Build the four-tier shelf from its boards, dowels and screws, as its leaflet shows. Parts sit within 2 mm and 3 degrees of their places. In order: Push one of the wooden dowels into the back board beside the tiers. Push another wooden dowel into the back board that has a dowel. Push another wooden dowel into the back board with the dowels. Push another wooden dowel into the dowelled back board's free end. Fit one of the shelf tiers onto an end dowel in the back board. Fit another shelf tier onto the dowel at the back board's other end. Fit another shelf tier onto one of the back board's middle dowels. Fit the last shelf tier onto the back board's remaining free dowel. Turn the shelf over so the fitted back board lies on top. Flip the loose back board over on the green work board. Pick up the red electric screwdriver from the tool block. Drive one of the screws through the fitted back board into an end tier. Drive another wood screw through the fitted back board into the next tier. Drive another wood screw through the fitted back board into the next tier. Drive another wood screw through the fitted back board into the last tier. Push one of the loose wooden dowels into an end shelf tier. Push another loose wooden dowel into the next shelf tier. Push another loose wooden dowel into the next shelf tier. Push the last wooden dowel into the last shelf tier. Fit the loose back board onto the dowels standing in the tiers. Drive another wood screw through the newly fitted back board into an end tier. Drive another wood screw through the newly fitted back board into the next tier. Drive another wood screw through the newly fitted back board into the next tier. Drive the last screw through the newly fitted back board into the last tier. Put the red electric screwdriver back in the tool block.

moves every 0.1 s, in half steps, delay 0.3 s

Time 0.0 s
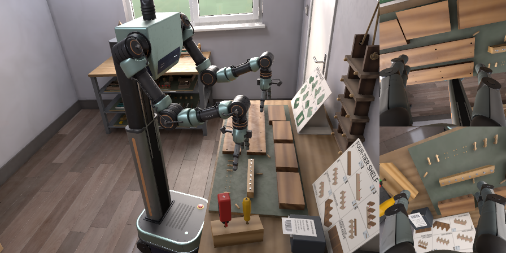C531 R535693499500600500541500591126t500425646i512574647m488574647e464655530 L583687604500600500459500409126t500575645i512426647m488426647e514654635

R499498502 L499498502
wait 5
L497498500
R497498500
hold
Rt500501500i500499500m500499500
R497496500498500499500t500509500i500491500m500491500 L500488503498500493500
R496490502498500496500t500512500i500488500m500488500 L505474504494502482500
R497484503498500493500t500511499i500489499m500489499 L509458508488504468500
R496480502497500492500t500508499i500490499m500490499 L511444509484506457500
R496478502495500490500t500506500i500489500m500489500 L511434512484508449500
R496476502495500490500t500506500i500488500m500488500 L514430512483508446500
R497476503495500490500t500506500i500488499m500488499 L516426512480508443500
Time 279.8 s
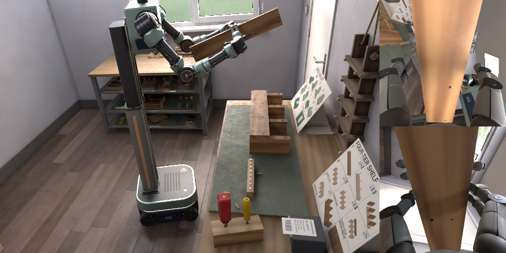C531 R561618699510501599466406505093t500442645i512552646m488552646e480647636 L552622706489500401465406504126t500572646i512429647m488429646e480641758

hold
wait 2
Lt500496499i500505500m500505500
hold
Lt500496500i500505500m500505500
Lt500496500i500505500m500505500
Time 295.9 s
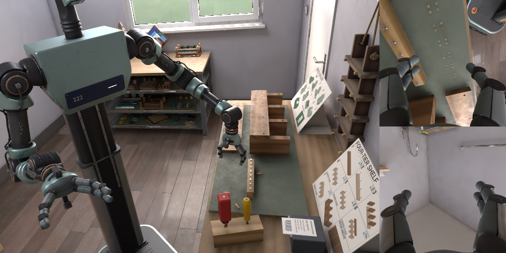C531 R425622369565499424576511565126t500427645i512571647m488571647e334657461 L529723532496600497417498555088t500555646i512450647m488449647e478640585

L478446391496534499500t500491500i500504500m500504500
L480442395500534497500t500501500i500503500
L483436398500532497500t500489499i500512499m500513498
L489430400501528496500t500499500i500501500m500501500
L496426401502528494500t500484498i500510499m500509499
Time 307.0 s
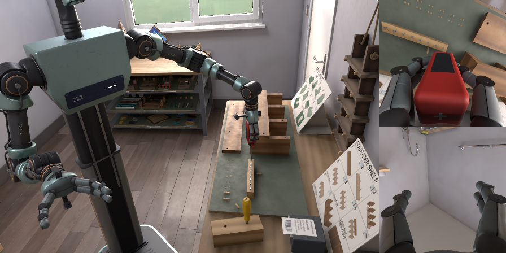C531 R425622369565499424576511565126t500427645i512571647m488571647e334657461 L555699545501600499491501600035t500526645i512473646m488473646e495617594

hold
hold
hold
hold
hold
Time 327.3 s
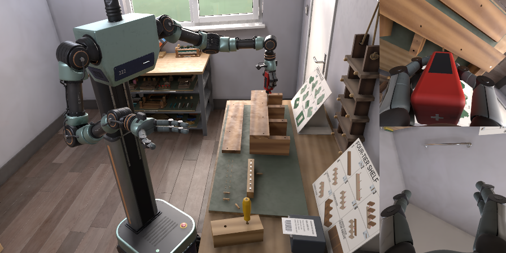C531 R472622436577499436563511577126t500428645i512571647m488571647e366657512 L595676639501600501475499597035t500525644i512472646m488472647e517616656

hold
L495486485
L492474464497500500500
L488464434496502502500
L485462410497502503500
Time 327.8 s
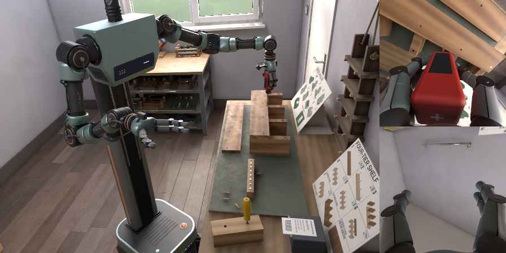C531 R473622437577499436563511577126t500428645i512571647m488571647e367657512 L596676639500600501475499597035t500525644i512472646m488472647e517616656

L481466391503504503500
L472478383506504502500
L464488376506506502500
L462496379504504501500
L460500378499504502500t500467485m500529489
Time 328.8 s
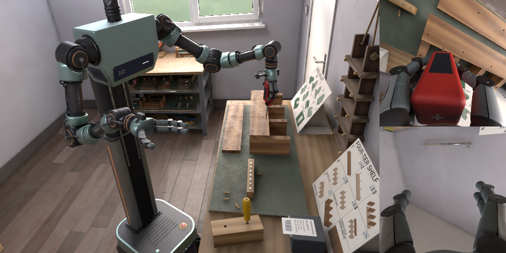C531 R472622436577499436564511576126t500428645i512571647m488571647e367657512 L583670584498600498479501598035t500525644i512472646m488472647e517632624

L438522394
L433532397503496497500
L428540403505496497500
L427546413508494497500
L435554428510496498500
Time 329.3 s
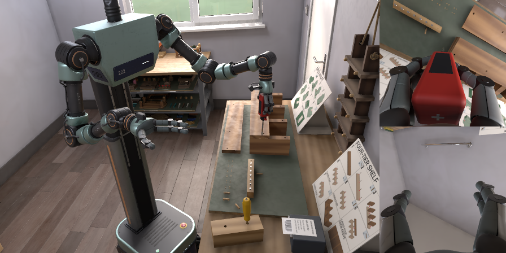C531 R472622436577499436564511576126t500428645i512571647m488571647e367657512 L569676556498600493478507597035t500525644i512472646m488472647e508640605

L449556448510498498500
L470552471
L485548490501500498500
L499530502
L499512504
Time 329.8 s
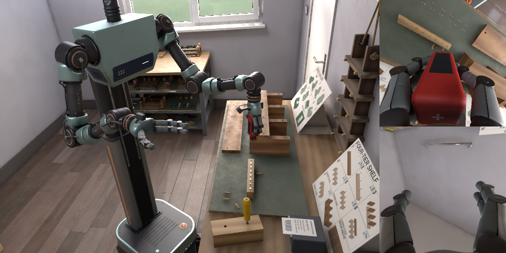C531 R472622436577499436564510577126t500428645i512571647m488571647e367657512 L555690539500600501475499597035t500525644i512472646m488472647e494645589

hold
hold
hold
hold
L499496502
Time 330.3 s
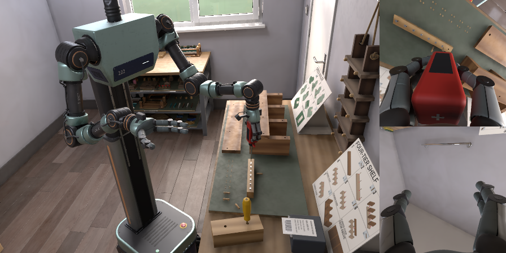C531 R472622436577499436563511577126t500428645i512571647m488571647e367657512 L555695539501600500475500597035t500525644i512472646m488472647e493646590

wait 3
L494502500498500496500
L492508501497500495500
L490512502
L493510502
L497508500
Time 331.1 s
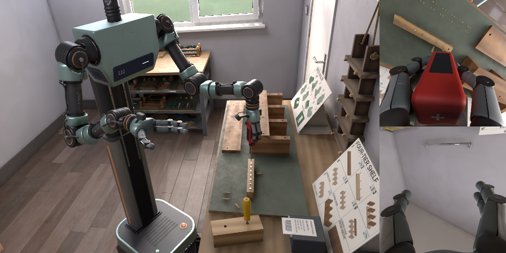C531 R472622436577499436563511577126t500428645i512571647m488571647e367657512 L554696539502600500475501597035t500525644i512472646m488472647e492647590

L499506502
L499506502
L499504502
L497506503
hold
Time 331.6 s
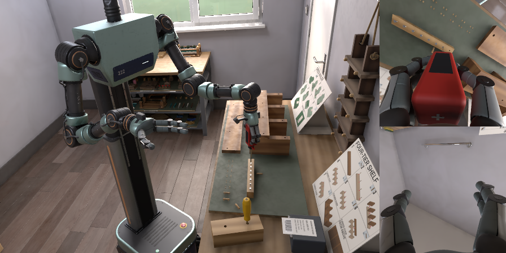C531 R472622436577499436563511577126t500428645i512571647m488571647e367657512 L554699538503600499475502597035t500525644i512472646m488472647e491647591

hold
hold
L499504502
hold
hold
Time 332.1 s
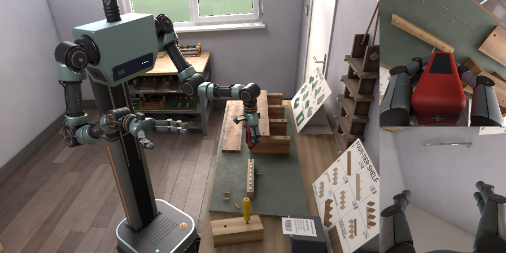C531 R472622436577499436563510577126t500428645i512571647m488571647e367657512 L553699538503600499475502597035t500525644i512472646m488472646e491647591

hold
hold
L497496503500500500500
L497488503
L499476502
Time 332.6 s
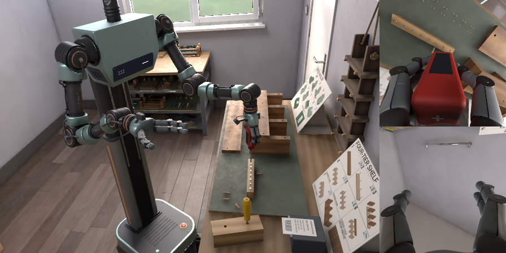C531 R472622436577499436563510577126t500428645i512571647m488571647e367657512 L554699538503600499475502597035t500525644i512472646m488472646e491647591

L499466502
L499462502
L497464503
L499462502
L499460502
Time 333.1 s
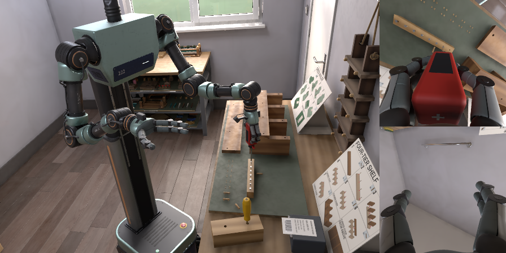C531 R472622436577499436563511577126t500428645i512571647m488571647e367657512 L554695538503600499475502597035t500525644i512472646m488473646e491647591

L497450500501500498500
L496444499
L496458499
hold
hold
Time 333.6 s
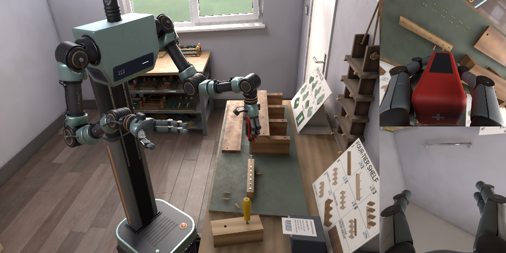C531 R472622436577499436563511577126t500428645i512571647m488571647e367657512 L553685538504600499475502597035t500525644i512472646m488473646e493646589

hold
hold
hold
L499496504
hold
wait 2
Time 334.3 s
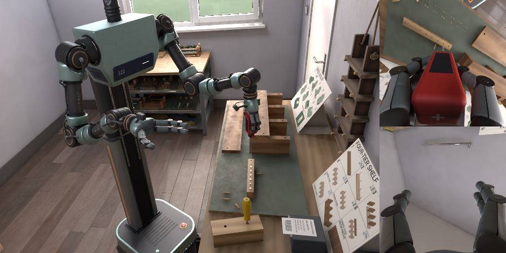C531 R472622436577499436563511577126t500428645i512571647m488571647e367657512 L553682538504600500475501597035t500525644i512472646m488473646e493646589

B496502500
B486509500
L497496503498500499500 B472518500
B463524500
B461525500
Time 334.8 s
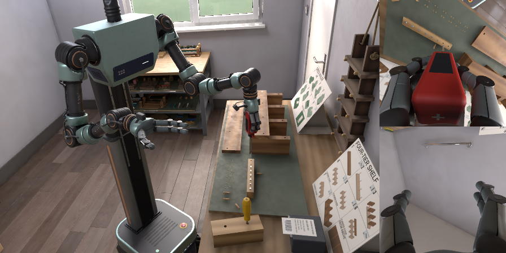C531 R472622436577499436563510577126t500428645i512571647m488571647e366657514 L553682539504600500475501597035t500525644i512472646m488473646e492646591

B469520500
B481511500
hold
hold
hold
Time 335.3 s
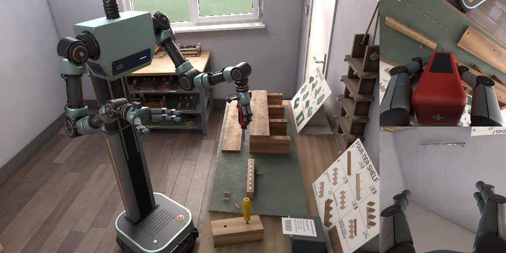C531 R465620460577498436564511576126t500428645i512571647m488571647e360657533 L547681562505600498475503597035t500525644i512473646m488473646e487646610

hold
hold
hold
hold
hold
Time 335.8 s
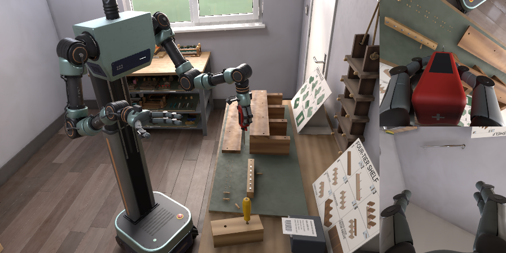C531 R467623454577499436563510577126t500428645i512571647m488571647e360657532 L548682556504600500475501597035t500525644i512472646m488473646e487646609

hold
hold
L505490525492504503500
L513480559482506508500
L519466588475512513500
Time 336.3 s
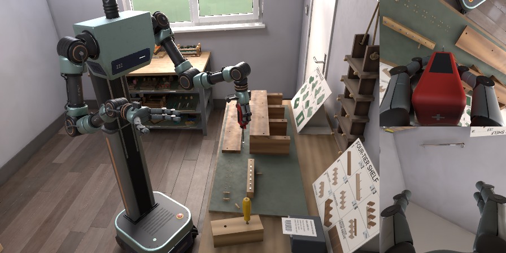C531 R466622456577499436564510577126t500428645i512571647m488571647e361657533 L547682559504600499475502597035t500525644i512472646m488473646e487646609

L521454601474516515500
L526444604478516513500
L532438604484512513500
R497500497 L543442603
L553452601502500504500
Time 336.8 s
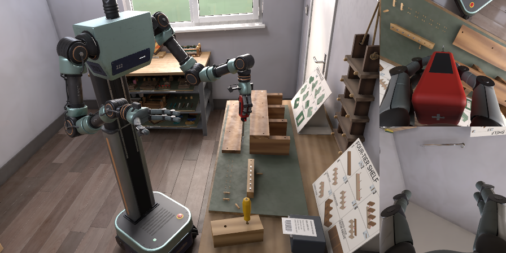C531 R466622457577499436563511577126t500428645i512571647m488571647e360657532 L552675575494598482483516597035t500525644i512473646m488473646e499644637

L559462604508496499500
L559468604513496498500
L554474605515498495500
L549476608517498496500
L548476613517498496500
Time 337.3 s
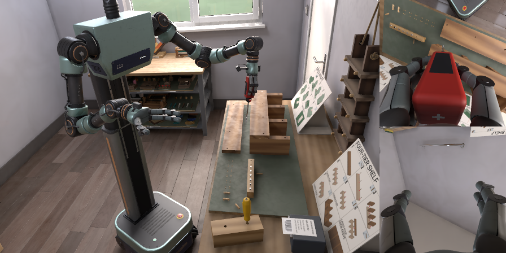C531 R466622457577499436563511577126t500428645i512571647m488571647e360657532 L565664602490598481485517597035t500525644i512473646m488473646e510629659

L546476612514496496500
L549480611512492495500
L550486610510490495500
L552492608506490490500
L549498606506490487500
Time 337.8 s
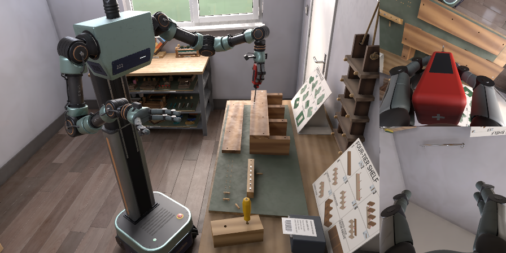C531 R466622457577499436563511577126t500428645i512571647m488571647e360657532 L579659630493600493483505598035t500525644i512473646m488473646e514618670

L539512589505494485500
L526524562503496487500
L512534532
L501534508
L497522497
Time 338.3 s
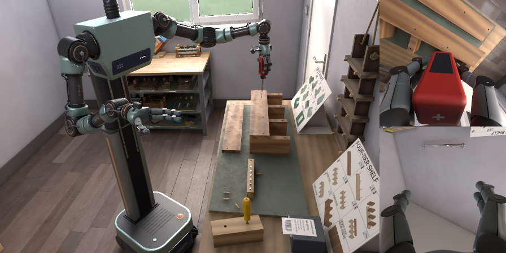C531 R466622457577499436563511577126t500428645i512571647m488571647e360657532 L593660656502600498475503597035t500525644i512473646m488473646e514611676

hold
hold
hold
hold
hold
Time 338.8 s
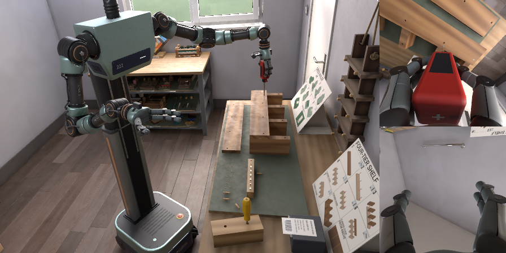C531 R466622457577499436563511577126t500428645i512571647m488571647e360657532 L594667659504600499475502597035t500525644i512473646m488473646e513612676

L493494499
L493492499
hold
hold
hold
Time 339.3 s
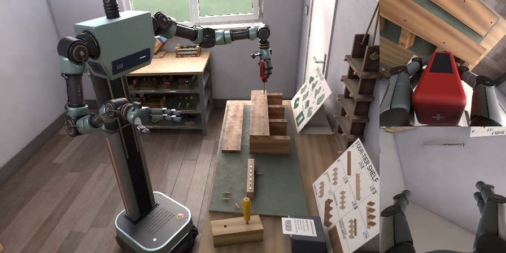C531 R466622457577499436563511577126t500428645i512571647m488571647e360657532 L594667659504600499475502597035t500525644i512473646m488473646e513612676

hold
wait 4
L493496499
L490498499
L487500500499500502500
L489502501
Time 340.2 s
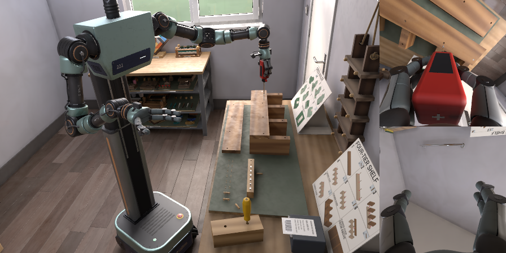C531 R466622457577499436563511577126t500428645i512571647m488571647e360657532 L594667659504600499475502597035t500525644i512473646m488473646e513612676

L492504501
L494504500
L496504499
L496504499
L496504499
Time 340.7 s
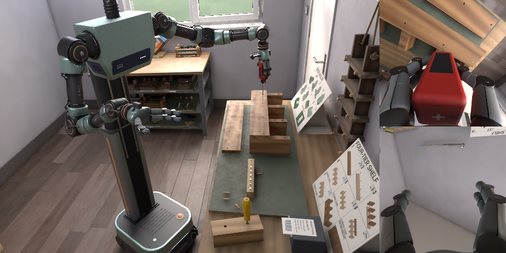C531 R466622457577499436563511577126t500428645i512571647m488571647e360657532 L592669659503600498475503597035t500525644i512473646m488473646e512612677

L496504499
L496506499
L496504499
L497504500
L496504502
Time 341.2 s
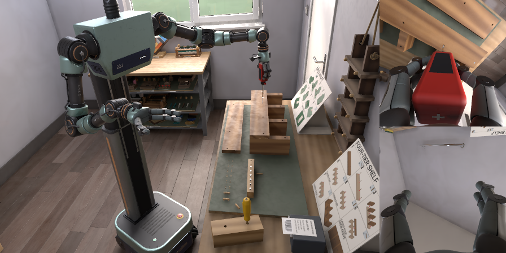C531 R466622457577499436563511577126t500428645i512571647m488571647e360657532 L592671659503600498475503597035t500525644i512473646m488473646e512614676

L496506499
L494506500
L496506499
L494504500
L496504499
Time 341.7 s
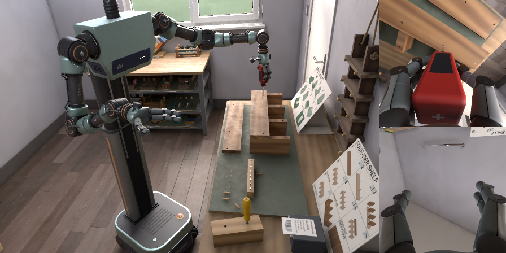C531 R466622457577499436563511577126t500428645i512571647m488571647e360657532 L592674659503600498475503597035t500525644i512473646m488473646e512615676

L497504500
L496504499
L496502499
L494504500
L497506500
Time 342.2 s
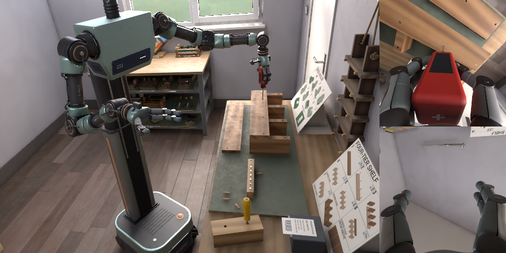C531 R466622457577499436563511577126t500428645i512571647m488571647e360657532 L592676659503600498475503597035t500525644i512473646m488473646e512616675

L497510500
L497496500
hold
hold
hold
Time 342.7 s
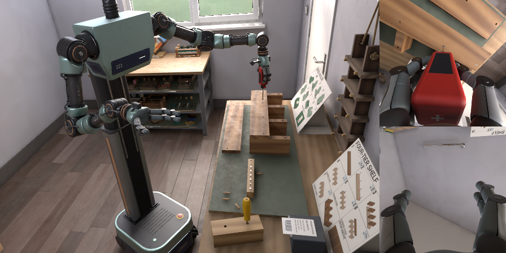C531 R466622457577499436563510577126t500428645i512571647m488571647e360657533 L592676658504600498475503597035t500525644i512473646m488473646e512616674

L494496500
hold
L497498500
L497502500
L497508500
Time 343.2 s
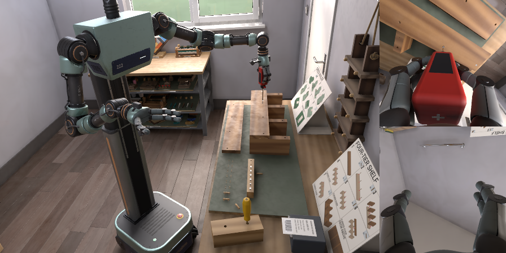C531 R466622457577499436563511577126t500428645i512571647m488571647e360657532 L592676659503600498475502597035t500525644i512472646m488473646e512616675

L494514500
L494518500
L496522502
L499524502
L499526502
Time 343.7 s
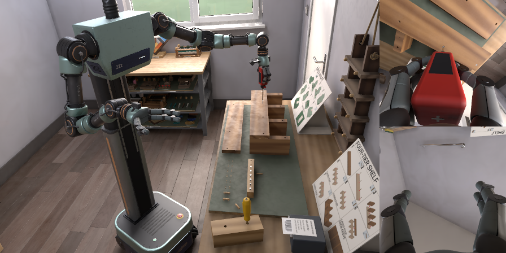C531 R465622456577499436564510577126t500428645i512571647m488571647e360657533 L592677659504600498475503597035t500525644i512472646m488473646e512616674

L497528500
L496528502
L496530502
hold
hold
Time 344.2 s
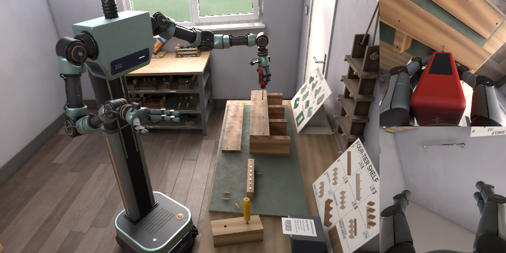C531 R465622456577499436564510577126t500428645i512571647m488571647e361657533 L592677659505600498474503597035t500525644i512472646m488473646e512617674

L497530500
L496530502
L496530502
L496530502500502503500
hold
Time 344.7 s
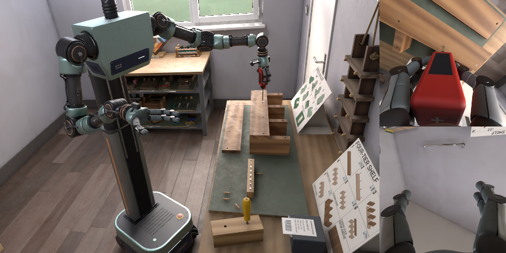C531 R465622456577499436564510577126t500428645i512571647m488571647e361657533 L592678659505600499474503597035t500525644i512472646m488473646e512617674

L499530502
L497530503
L496530502
L496530502
hold
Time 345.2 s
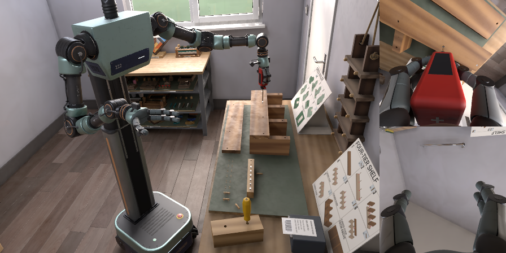C531 R465622456577499436564510577126t500428645i512571647m488571647e361657532 L592678659505600499475502597035t500525644i512472646m488473646e512617673

L497530503
L497530503
hold
L496530502
hold
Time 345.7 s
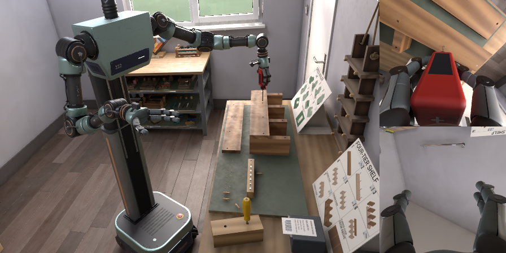C531 R465622456577499436564510577126t500428645i512571647m488571647e361657532 L592678659505600499474502597035t500525644i512472646m488473646e512617673

L497530503
L497530503
hold
L496530502
hold
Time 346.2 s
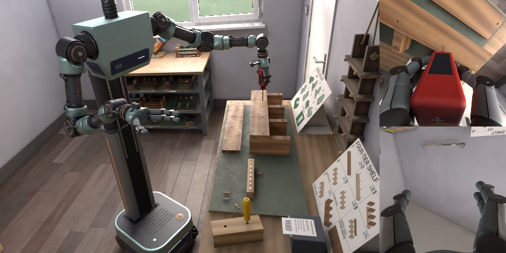C531 R465622456577499436564510577126t500428645i512571647m488571647e361657532 L592679659505600499474502597035t500525644i512472646m488473646e512617673

L497530503
L499530502
L497530500
L496530502
hold
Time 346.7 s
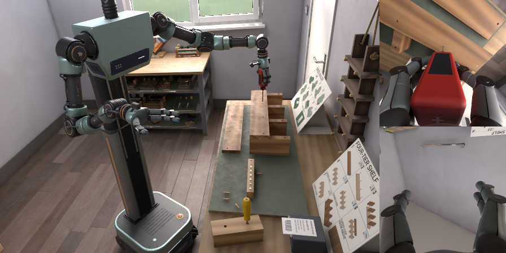C531 R465622456577499436564510577126t500428645i512571647m488571647e361657532 L592679659505600499474502597035t500525644i512472646m488473646e512618673

L497530503
hold
L496530502
L496530502
L497530503
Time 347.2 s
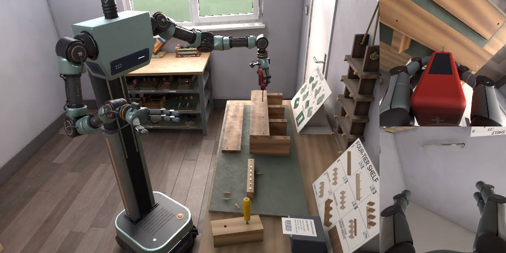C531 R465622456577499436564510577126t500428645i512571647m488571647e361657532 L592680659505600499474502597035t500525644i512472646m488473646e512618673

L497530503
L497530500
L497532500
hold
hold
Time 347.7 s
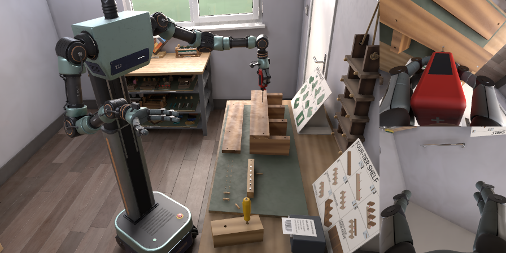C531 R465622456577499436564510577126t500428645i512571647m488571647e361657532 L592680659505600499474502596035t500525644i512472646m488473646e512618672

hold
hold
L496532502
hold
hold
